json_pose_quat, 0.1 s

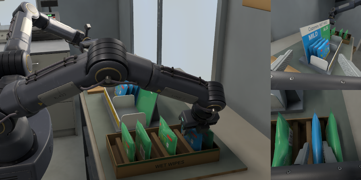R 633 -181 88, 3 59 -81, 100 0 4, 31. L 441 456 203, 46 -87 -19, -88 -47 0, 110. Base. Camera 234 -1009 611, 23 90 -38, 97 -25 -2
{"right": {"position": [0.633, -0.181, 0.088], "rotation": [0.207, -0.669, -0.675, -0.232], "gripper": 0.031}, "left": {"position": [0.441, 0.456, 0.203], "rotation": [0.328, 0.662, -0.398, 0.544], "gripper": 0.110}, "base": [0.000, 0.000, 0.000]}

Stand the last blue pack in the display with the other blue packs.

{"right": {"position": [0.634, -0.182, 0.088], "rotation": [0.206, -0.669, -0.676, -0.232]}}
